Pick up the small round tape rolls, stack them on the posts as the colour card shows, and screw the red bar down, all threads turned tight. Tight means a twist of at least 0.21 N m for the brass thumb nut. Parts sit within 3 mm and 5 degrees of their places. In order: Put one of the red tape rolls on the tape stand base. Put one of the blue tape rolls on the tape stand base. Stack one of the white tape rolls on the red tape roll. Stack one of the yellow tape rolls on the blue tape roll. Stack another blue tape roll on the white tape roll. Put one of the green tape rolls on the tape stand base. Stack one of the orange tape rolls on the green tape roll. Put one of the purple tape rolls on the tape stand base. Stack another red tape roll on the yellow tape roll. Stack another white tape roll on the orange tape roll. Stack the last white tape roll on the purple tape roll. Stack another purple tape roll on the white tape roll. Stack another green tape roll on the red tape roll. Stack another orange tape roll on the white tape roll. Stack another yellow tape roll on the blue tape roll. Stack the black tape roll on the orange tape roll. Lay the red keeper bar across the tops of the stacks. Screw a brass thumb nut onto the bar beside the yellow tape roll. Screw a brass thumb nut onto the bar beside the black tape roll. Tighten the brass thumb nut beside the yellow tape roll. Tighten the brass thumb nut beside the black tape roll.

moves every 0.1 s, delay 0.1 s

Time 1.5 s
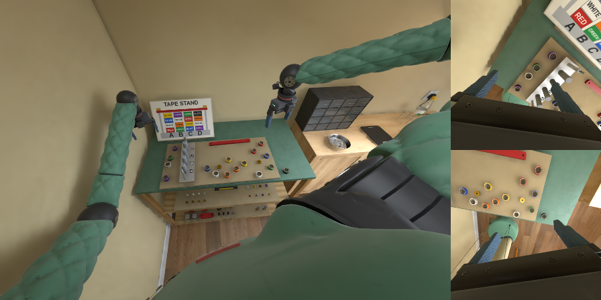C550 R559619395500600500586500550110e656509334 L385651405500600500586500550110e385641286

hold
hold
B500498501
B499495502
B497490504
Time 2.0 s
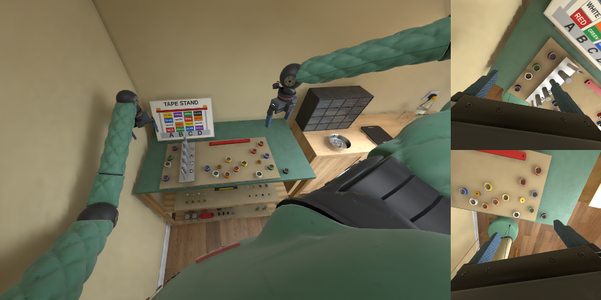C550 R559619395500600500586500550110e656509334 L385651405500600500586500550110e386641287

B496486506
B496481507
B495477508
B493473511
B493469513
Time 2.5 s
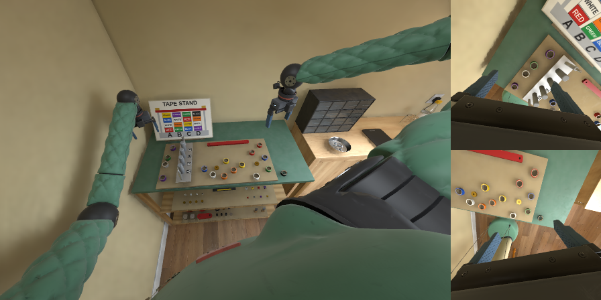C550 R559619395500600500587500550110e656508333 L386651405500600500586500550110e386641287

B492465514
B491463514
B490459516
B490457517
B490454518
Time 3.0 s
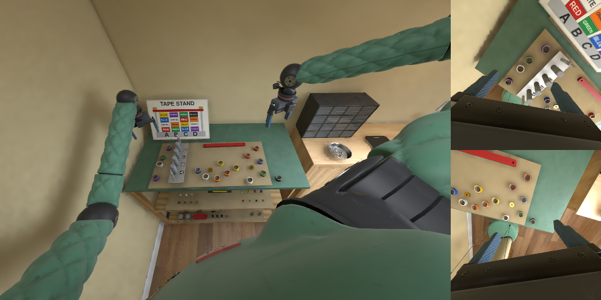C550 R559619395500600500586500550110e656509334 L386651405500600500586500550110e386641287

B490454518
L499499499 B489452519
B489452519
B489452519
B489451519
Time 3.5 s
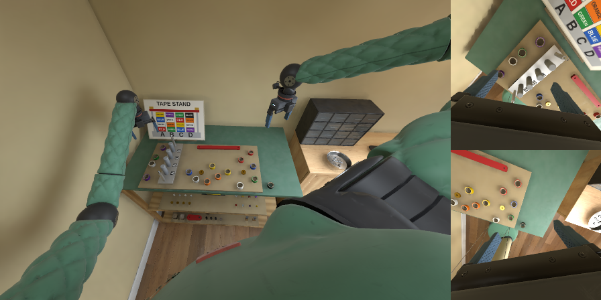C550 R559619395500600500586500550110e656509334 L385651405500600500586500550110e385641286

B489451519
B489453518
B490455518
B490457517
B491459516
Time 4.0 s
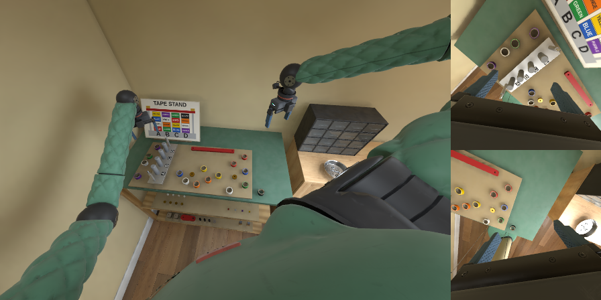C550 R559619395500600500586500550110e655509334 L385651405500600500586500550110e385641286

B491461515
B492464514
B493468513
B493471512
B494475510
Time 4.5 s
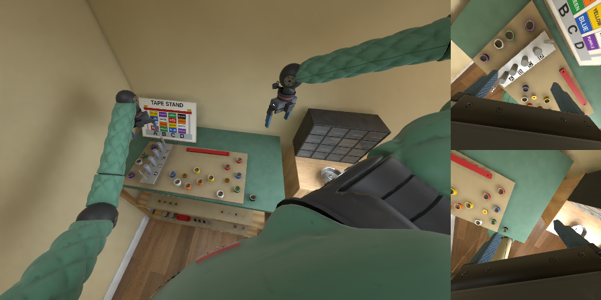C550 R558619395500600500586500550110e655509333 L385651405500600500586500550110e385641286

B495479508
B496483507
B497488505
B498493502
hold
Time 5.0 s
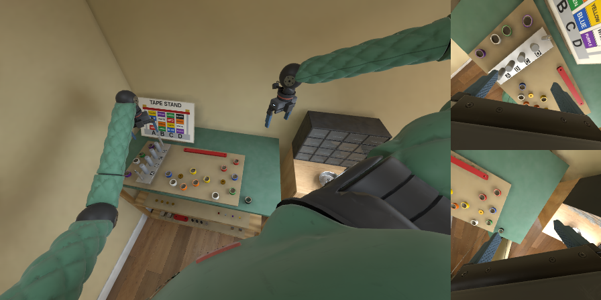C550 R558619395500600500586500550110e655509333 L384651405500600500586500550110e385641286

hold
L502499498
L514504496
L529510493
L540514491
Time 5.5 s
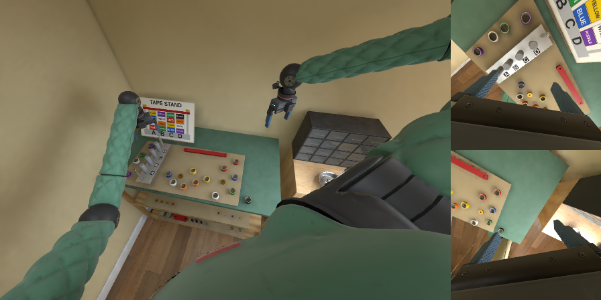C550 R559619395500600500586500550110e656509334 L391653404500600500586500550110e389644285

L545517490500500500460
L548519489500500500460
L546519489500500500460
L547519489500500500460
L547518489500500500473
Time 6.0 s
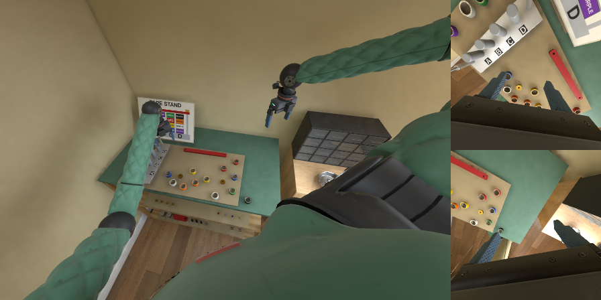C550 R559619395500600500586500550110e655509334 L416663399500600500586501550060e401654281

L547518489
L548519489
L548519489
L548518489e525509498
L547518489e524507498
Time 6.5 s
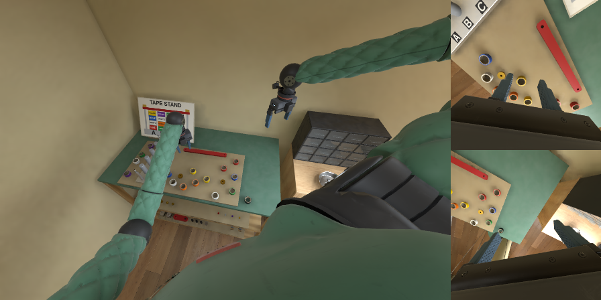C550 R558619395500600500586500550110e655509334 L441674394499600500586501550052e414661278

L546519489
L546518490
L548519489
L548518489
L547518489
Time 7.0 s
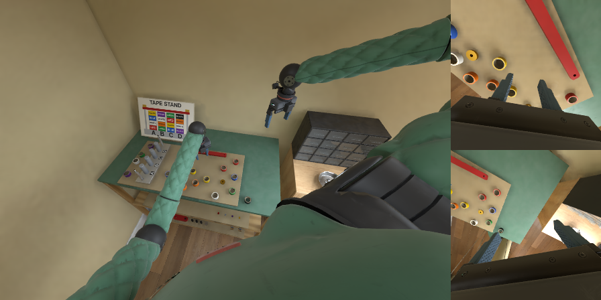C550 R558619395500600500586500550110e655509334 L466685389499600499586501550052e428666274

L548518490501500499500e525503499
L545517490e511498504
L540515490e508497506
L533513492e505495509
L525509494e500494510
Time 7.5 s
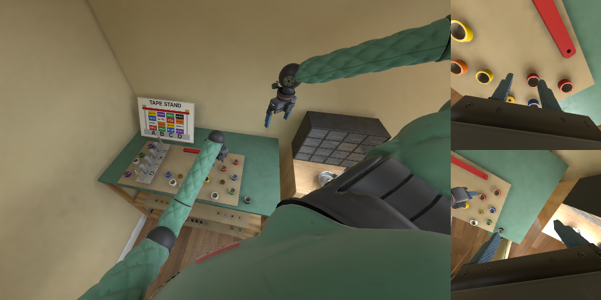C550 R558619395500600500586500550110e655509334 L489694385500600500586500550052e434667274

L517505495e501494509
L509503496
hold
L500498499
hold
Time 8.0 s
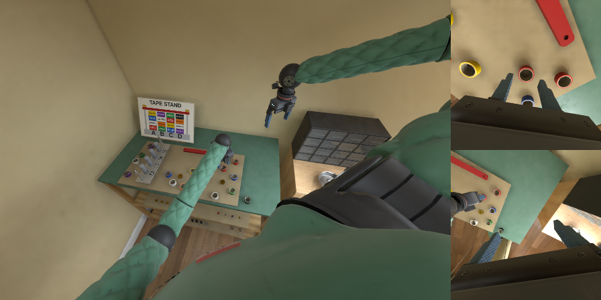C550 R558619395500600500586500550110e655509334 L494696384500600500586500550052e434666275

hold
hold
L499498498
L499497498
hold
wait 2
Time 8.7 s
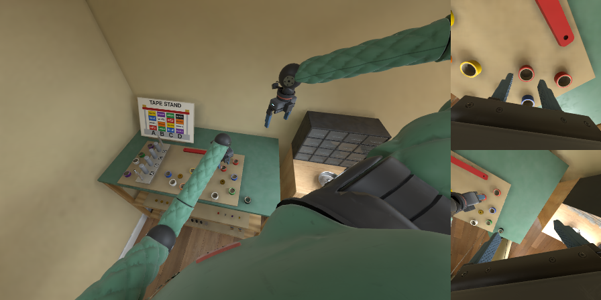C550 R558619395500600500586500550110e655509334 L493696384500600500586500550052e434666275

L500508499
L500516499
L500519498
L500515499
L499513499
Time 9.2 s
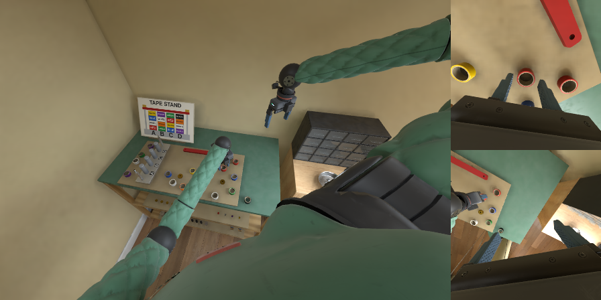C550 R558619395500600500586500550110e655509334 L494704384500600500586500550052e435667273

L499509499
L500504499
hold
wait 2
L499498499500500500477
hold
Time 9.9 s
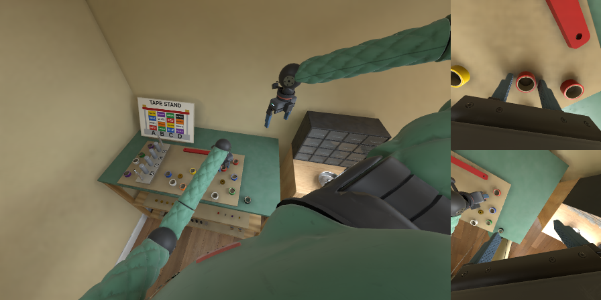C550 R558619395500600500586500550110e655509334 L494706384500600500586500550052e435668273

hold
L500499498
hold
hold
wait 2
L499493499
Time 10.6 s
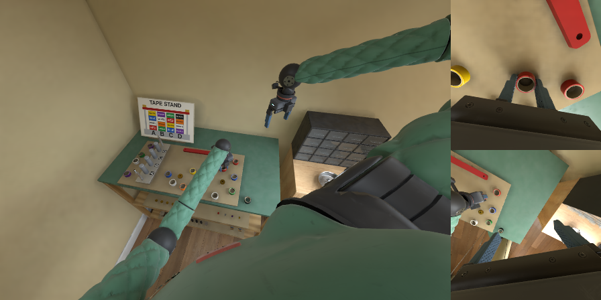C550 R558619395500600500586500550110e655509334 L494707384500600500586500550037e435668273

L497484499
L488476498
L473474497
L460477495e474497502
L452483495
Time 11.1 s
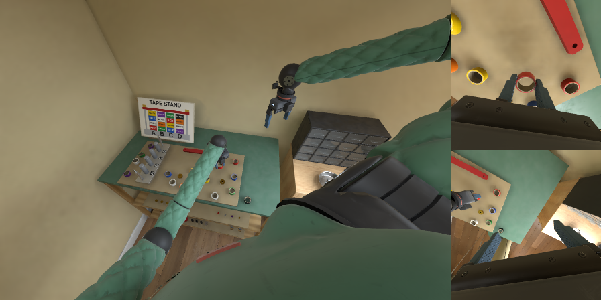C550 R558619395500600500586500550110e654509334 L483696383500600500586500550037e427667272

L449486495
L448487495
R501499498 L448488495
L448489495
L448488495
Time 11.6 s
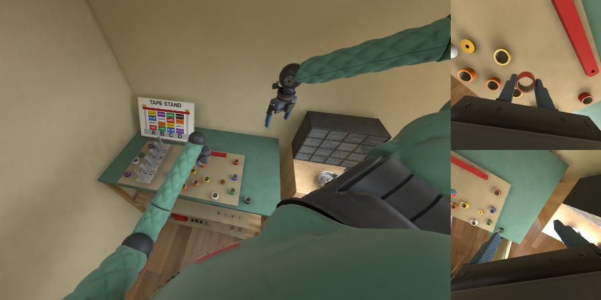C550 R558619395500600500586500550110e655509334 L456690381500600500586500550037e411667267

L449488495e469492496
L447488495
L447488495
L448488494
L447487495
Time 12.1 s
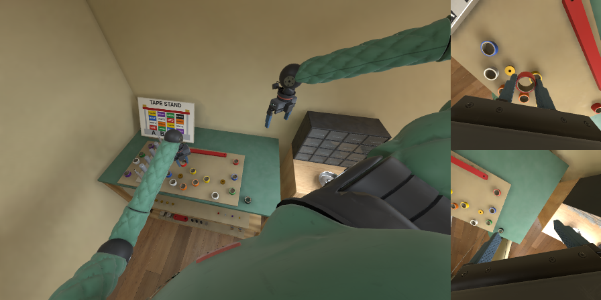C550 R559619395500600500586500550110e656509334 L428684379500600500586500550037e394664261

L449488495
L449488495
L447488495
L448488495
L447488495e463480497
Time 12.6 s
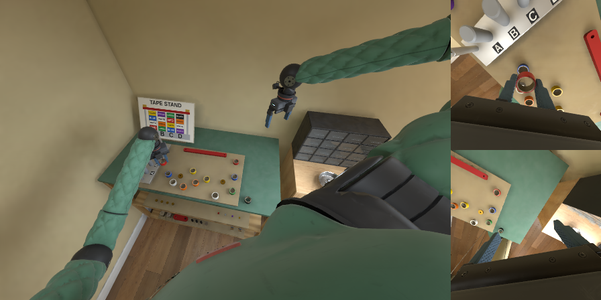C550 R559619395500600500586500550110e656509334 L401679377500600500586500550037e380659257

L449489494e457474496
L452488495e466478497
L459490495
L468492496
L477494497
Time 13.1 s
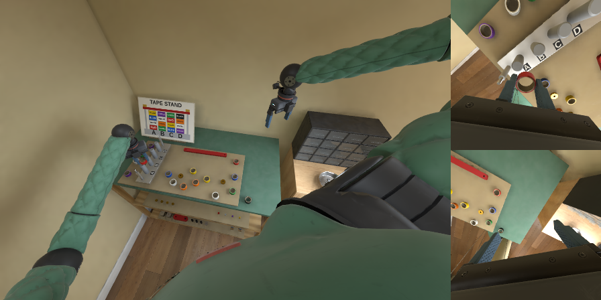C550 R559619395500600500586500550110e656509334 L379674375501600500586500550037e365650253

L486495498
hold
L498498499
hold
hold
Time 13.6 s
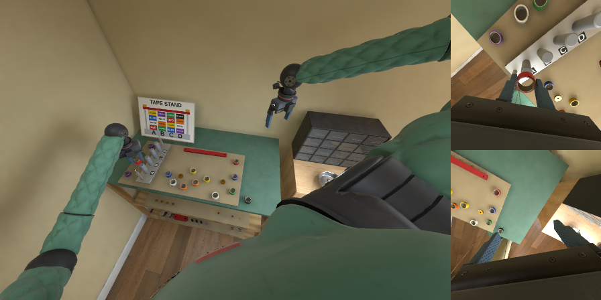C550 R559619395500600500586500550110e656509334 L375673375500600500586500550037e363649252

L500509499
L500518500
L500520500
L500517499
L500516498
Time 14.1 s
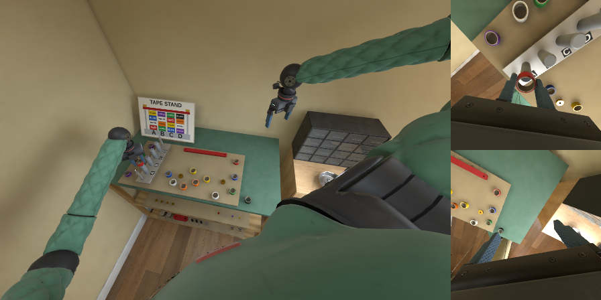C550 R559619395500600500586500550110e656509334 L375681375500600500586500550037e365651251

L500516498
L499521499
L500527499
L500529499
L499528498
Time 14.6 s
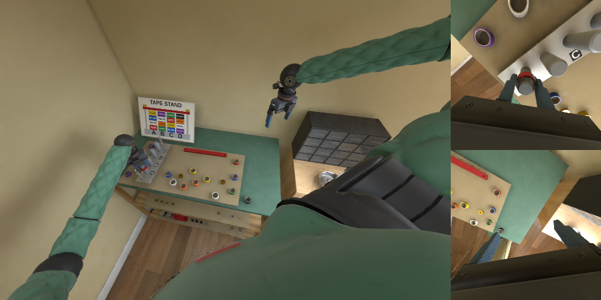C550 R559619395500600500586500550110e656509334 L375694375500600500586500550037e367654249

L499523498
L500516499
L500507499
hold
hold
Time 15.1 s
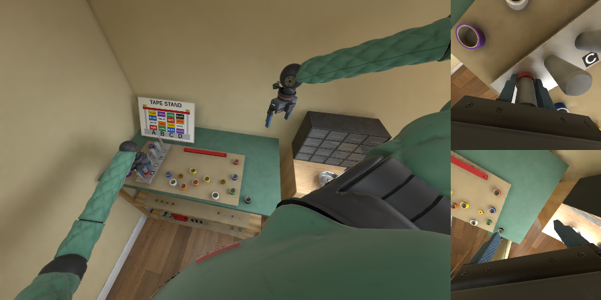C550 R559619395500600500586500550110e656509334 L375702375500600500586500550037e369655248

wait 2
R499499498
R499501497
R498503495500499500500
R496506494499498500500e503524509
R494509492499498500500e503531511
